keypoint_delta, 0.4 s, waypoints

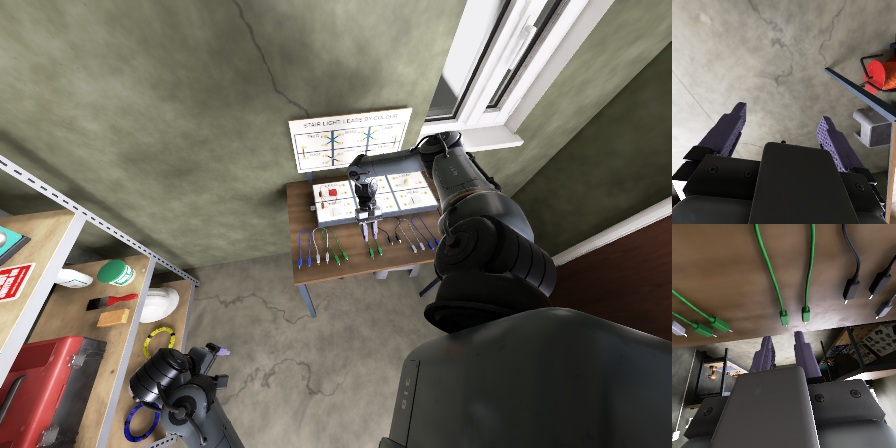R 138 790 450, 13 84 -53, 97 0 25, 28. L -332 718 -8, 0 100 0, 36 0 93, 94. Base. Head -69 57. Camera 1669, 0 84 54, 100 0 0

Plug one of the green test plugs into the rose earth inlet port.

R501520507505492488505492488 L500500500 B500500500 E500500
